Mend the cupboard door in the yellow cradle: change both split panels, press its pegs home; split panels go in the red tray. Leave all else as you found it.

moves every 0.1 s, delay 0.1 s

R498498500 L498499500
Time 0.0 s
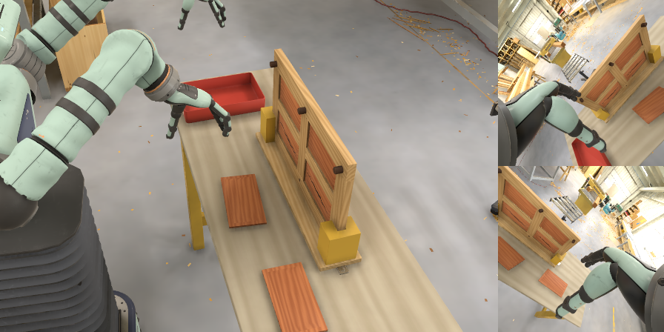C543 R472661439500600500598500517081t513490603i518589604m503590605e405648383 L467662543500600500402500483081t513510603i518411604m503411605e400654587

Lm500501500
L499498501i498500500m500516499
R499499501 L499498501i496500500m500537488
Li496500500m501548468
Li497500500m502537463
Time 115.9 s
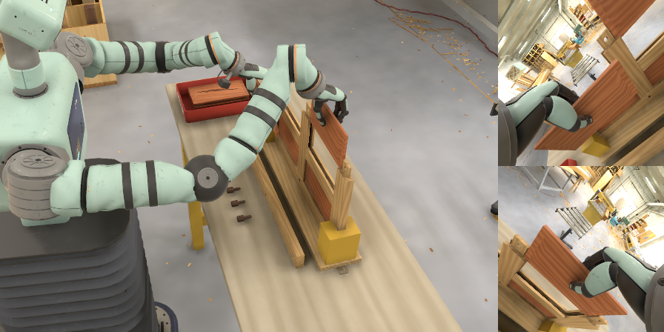C543 R541693490503600500595497530009t513528604i518550605m504550605e474685433 L505711542520598505406521473009t513472604i517450605m503450605e432708586

L511449493502500494500
L510458495502500495500
L508469497501500496500
Rt501516494i500492497m500494497 L504482498
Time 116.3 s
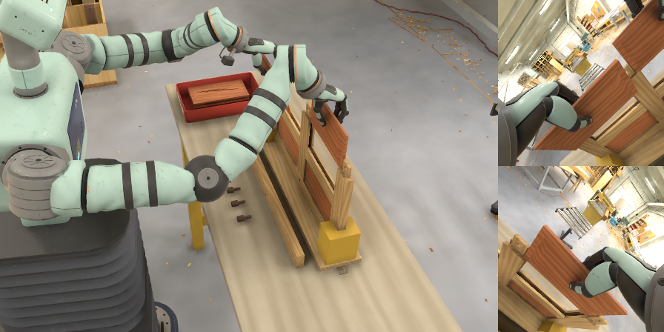C543 R541694490503600500595497530009t513528604i518550605m504550605e474685433 L510691540528596508408529473009t513472604i517450605m503450605e440697582

hold
hold
hold
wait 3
R497498499
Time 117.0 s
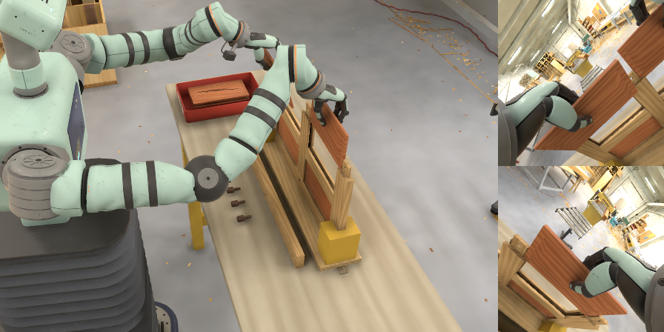C543 R541694490503600500595497530009t513529604i518550605m504550605e474685433 L511689540529595508408530474009t513472604i517450605m503450605e442695581

hold
hold
hold
R498506498500500501500
R498516498 L500498499501500499500
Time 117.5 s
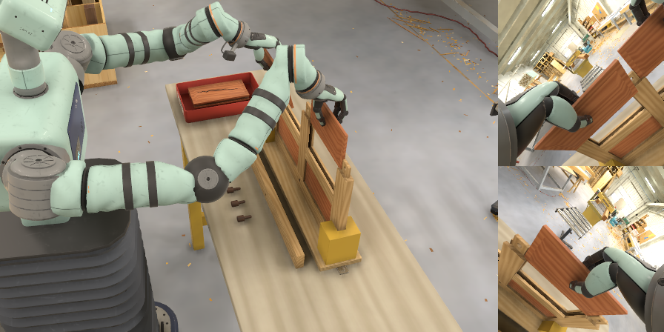C543 R541694490503600500595497530009t513529604i518550605m504550605e474685433 L511689540529595508408530474009t513472604i517450605m503450605e442695581

R498528498501500501500 L506500501501501499500
R499535498 L513501502502501499500
R499532499 L517502503502501498500
R499525499 L517503503
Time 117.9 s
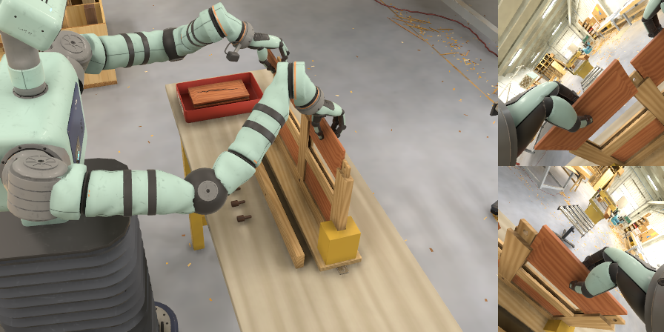C543 R540705490502600501596498530009t513529604i518550605m504550605e473693431 L514690541530595510409532475009t513472604i517450605m503450605e442696581

R498517499 L511504502t500485495
R497511499 L504504501
R497504499 L499502500
L495500498
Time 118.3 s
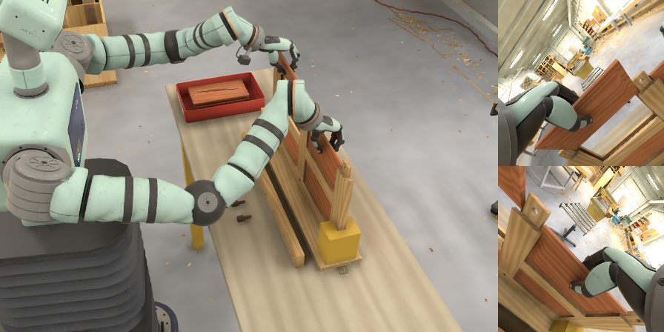C543 R540715490502600501596498530009t513529604i518550605m504550605e472699430 L520692542531594510409533476009t512472604i517451605m503450605e442697580

L494500498
R499499499 L495500498
L499499499499500503500
L503498500498500507500
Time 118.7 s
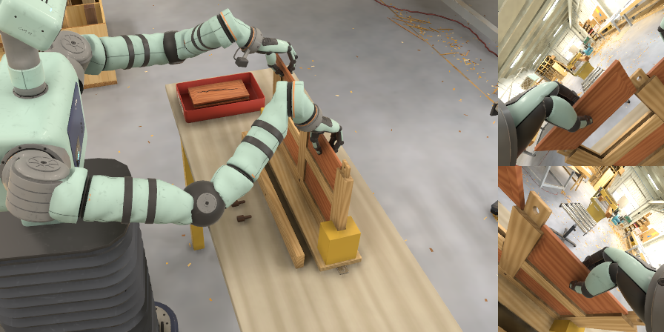C543 R540715490502600501596498530009t513529604i518550605m504550605e472699430 L519693542532594510409533476009t512472604i517451605m503450605e442698580

L505498501498501508500
L506497501498501508500
L506497501498500508500
L505497500498500508500
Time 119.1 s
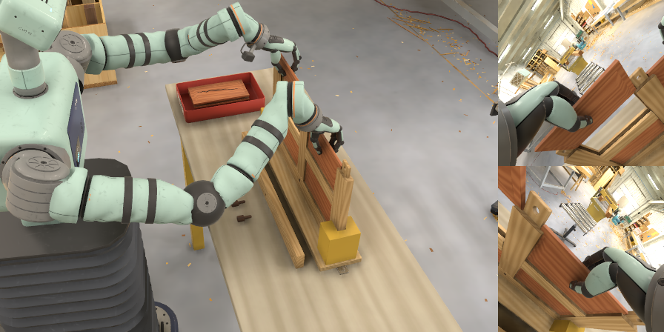C543 R540715490502600501596498530009t513529604i518550605m504550605e472698430 L521693542521598507406522475009t512472604i517451605m503450605e444695578

L505498501498500508500
L505498501498500508500
L505497501498500507500
L504497500498500506500
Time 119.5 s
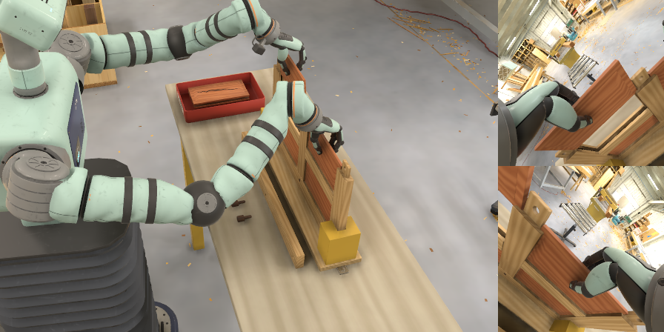C543 R540715490502600501596498530009t513529604i518550605m504550605e472698430 L524693543508600503404509475009t512472604i517451605m503450605e447691575

L502497500499500504500
L499498500500500501500
L498498499
hold
